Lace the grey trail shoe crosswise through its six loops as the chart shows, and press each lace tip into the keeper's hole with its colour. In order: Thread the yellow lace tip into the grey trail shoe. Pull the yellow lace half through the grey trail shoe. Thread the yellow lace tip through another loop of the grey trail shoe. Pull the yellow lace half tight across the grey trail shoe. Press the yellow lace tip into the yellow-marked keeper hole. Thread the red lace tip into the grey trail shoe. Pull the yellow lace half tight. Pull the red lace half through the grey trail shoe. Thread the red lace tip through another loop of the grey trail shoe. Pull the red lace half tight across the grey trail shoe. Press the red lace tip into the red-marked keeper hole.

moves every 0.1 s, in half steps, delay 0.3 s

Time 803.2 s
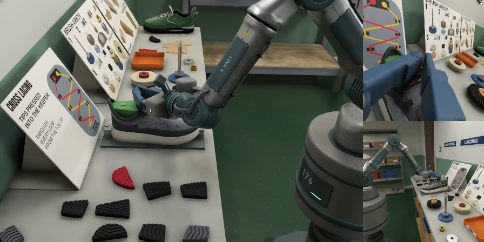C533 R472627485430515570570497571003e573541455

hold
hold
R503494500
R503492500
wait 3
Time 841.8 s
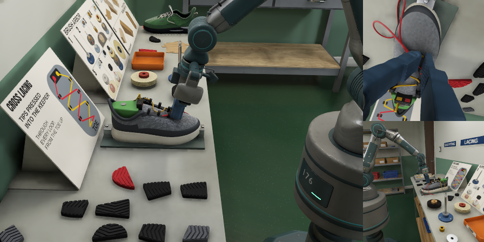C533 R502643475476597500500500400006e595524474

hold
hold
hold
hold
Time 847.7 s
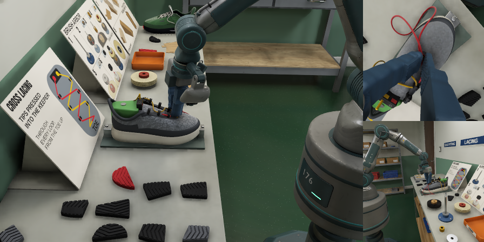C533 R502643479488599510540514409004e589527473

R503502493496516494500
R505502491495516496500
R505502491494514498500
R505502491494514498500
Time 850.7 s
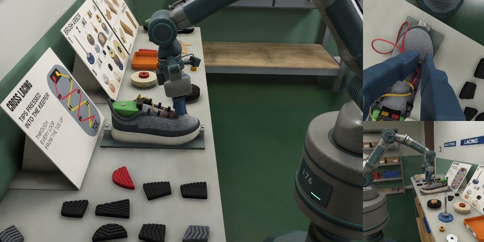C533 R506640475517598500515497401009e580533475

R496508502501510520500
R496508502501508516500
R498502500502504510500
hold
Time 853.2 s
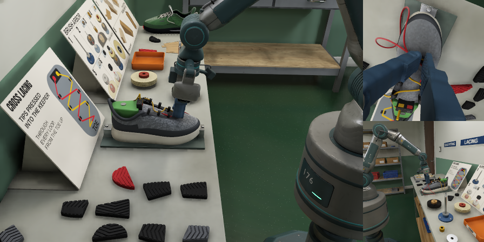C533 R503643477486599499501500400006e591526475

R496498500
hold
hold
hold
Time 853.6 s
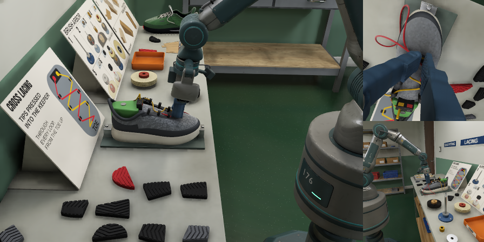C533 R503643476486599499501500400006e591526475

R502496500502500502506
R504492498
R506492494500502508500
R508492490500500516500
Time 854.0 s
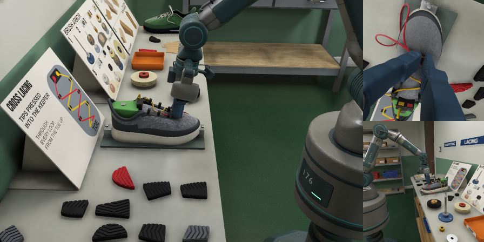C533 R502643477485599499501500400006e591526475

R508492488500500520500
R506492488500500518500
R504496492500500512500
hold
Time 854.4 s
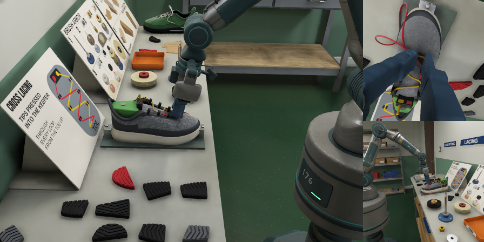C533 R503642476480598500500500400012e594524475

hold
hold
R500502498500500502500
R498506498500500504500
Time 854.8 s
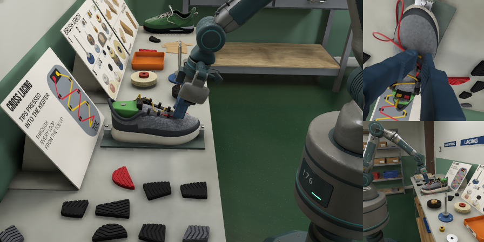C533 R503642474471596500500500400012e598523474

R498508500500500504500
R498506500500500504500
R498502500500500504500
R498498500
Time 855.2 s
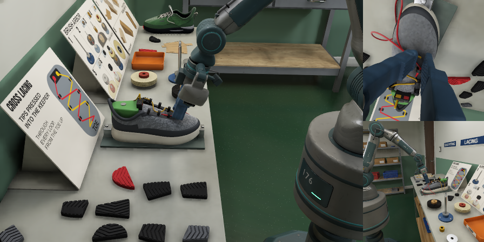C533 R503643474469595500500500400012e598523474

R498496500500500502500
R498496500
R498496498500500502500
R498496498
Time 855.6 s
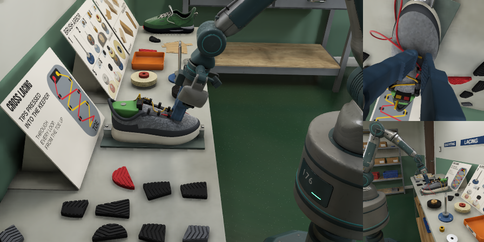C533 R502644474467595500500500400012e597523474

R500496500500500502500
hold
R502498500
hold
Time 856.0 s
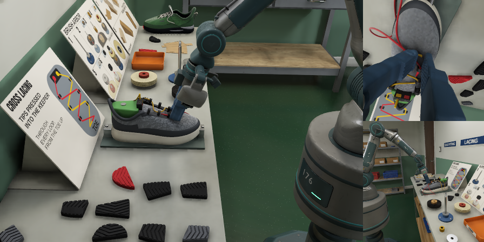C533 R501644474467594500500500400012e597523474

hold
hold
hold
R500496498
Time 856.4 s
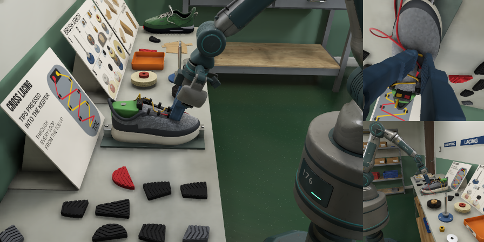C533 R501644474466594500500500400012e597523474

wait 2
R506488498500500502509
R510480500498502502500
R508476500494516502500
R502476502490534504500
R494478504484554507500
R491480505479566509500
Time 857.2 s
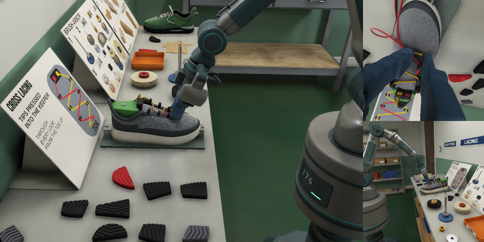C533 R502642474466594500500500400021e599522474

R489480505478570510500
R487482506478572510500
R488486508479574508500
R491492511483574507500
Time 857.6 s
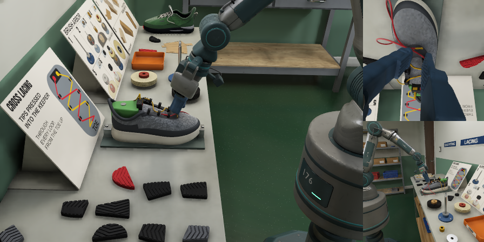C533 R500638475462593503464488407021e601521474

R493496512482574506500
R495500511482574506500
R495502511483574504500
R495502511484568504500
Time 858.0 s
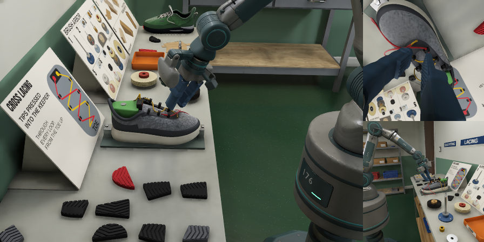C533 R498635477460591511423473442021e601521473

R495508507492542503500
R496512502
R498508500
hold
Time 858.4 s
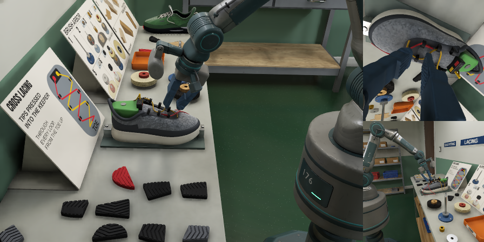C533 R496636479466592519406467493021e597523471

hold
hold
R502502500
R500508500
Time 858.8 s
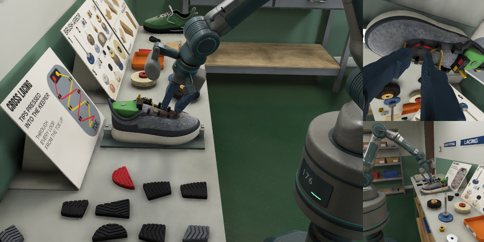C533 R495638480467592521406466499021e595524471

R500510500498500500500
R500506498
R502502494494498500500
R501500492492498501500
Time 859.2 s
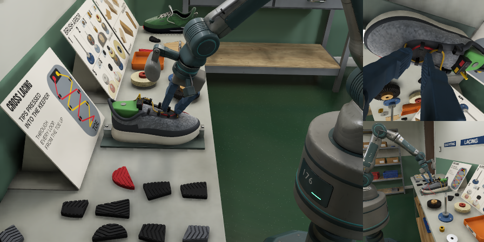C533 R495640480467592521406466499021e594525471

R502498492492498500500
R504498492492496500500
R504498492492496500500
R504498492494498500500
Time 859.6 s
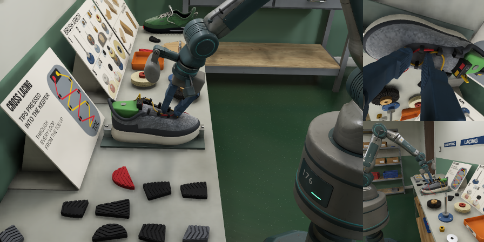C533 R494641479467593517406466500021e593525472

R502498494496500500500
hold
hold
hold
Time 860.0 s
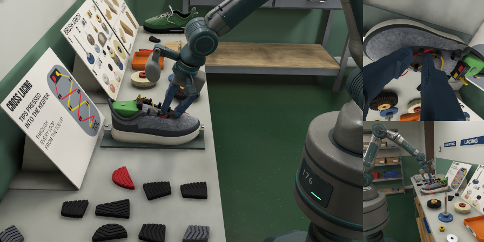C533 R495641478466594511406466500021e594525473

hold
hold
hold
hold
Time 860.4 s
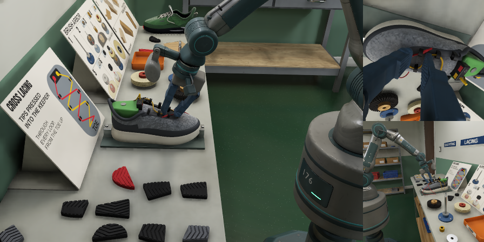C533 R494641477466594511406466500021e594525473

hold
hold
hold
hold
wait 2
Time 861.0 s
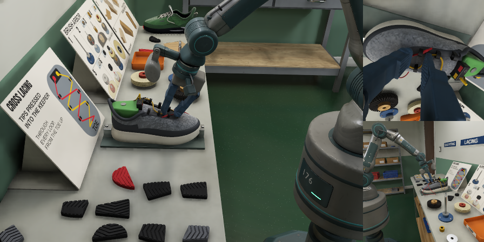C533 R494641477466594511406466500021e594525473

R504500496498498500500
R504500494494498500500
R504500492494498500500
R504500490496498500500
R506500490496498500500
R506500492
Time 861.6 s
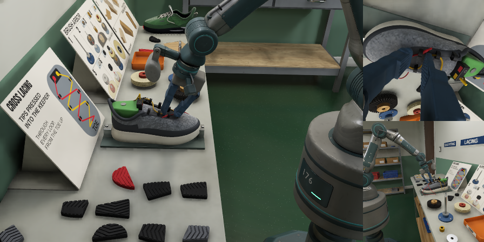C533 R494641477466594509406466500021e594525473

R504498496
hold
hold
hold
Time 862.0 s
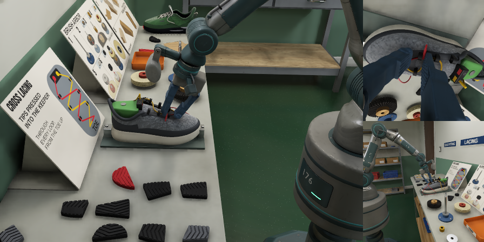C533 R495641476466594506406466500021e594525473

hold
R504500498498498500500
R506500496496498500500
R506500496
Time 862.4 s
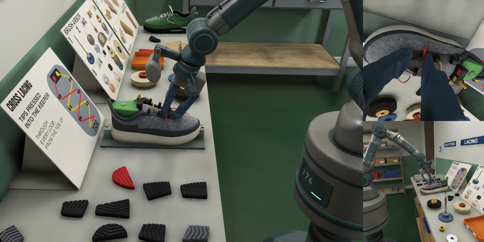C533 R495641475466594506406466500021e594525473

R506500494
R506500490
R506500490
R506500490
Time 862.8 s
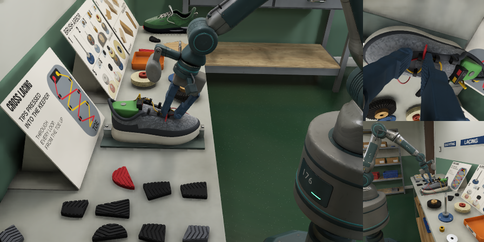C533 R495641475465594504406465500021e594524474

R506500492
R506500494
hold
hold
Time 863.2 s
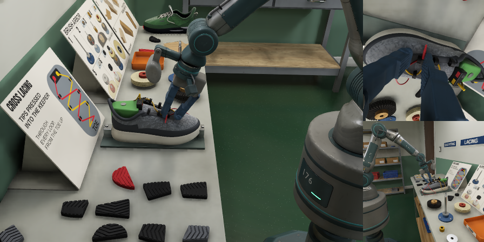C533 R495641474465594504406465500021e594524473

R506498500500500498500
hold
hold
hold
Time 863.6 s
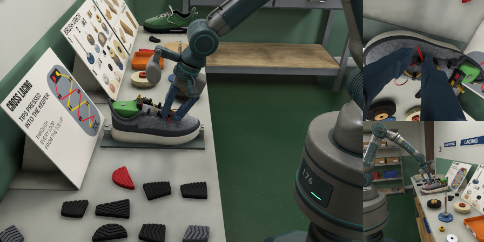C533 R495641473465594504406465500021e594524473

hold
R504496498496498500507
R502494492492496500500
R502492480482494498500
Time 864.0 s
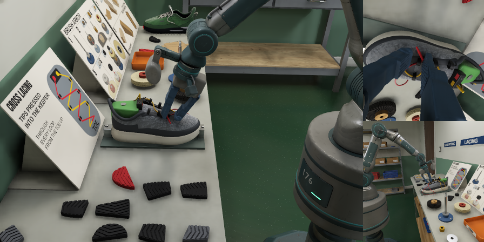C533 R495641473466594503406466500021e594525473

R502494470474492498500
R500496472474490500500
R501498480476490501500
R501500484476492501500
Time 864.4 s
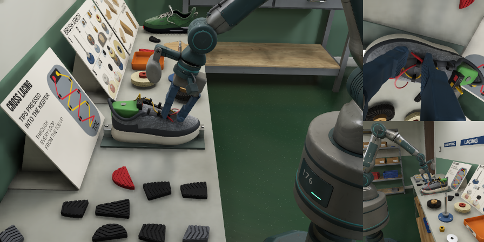C533 R495641471466594496406466500028e594524474

R503502486476492500500
R501504486474490500500
R499508488472490499500
R497510492472490501500
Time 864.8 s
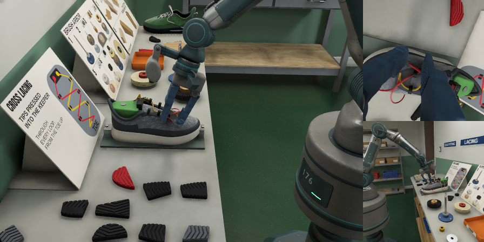C533 R495641466467592476406466500028e593525477

R499512494474490500500
R501506496484494501500
hold
hold
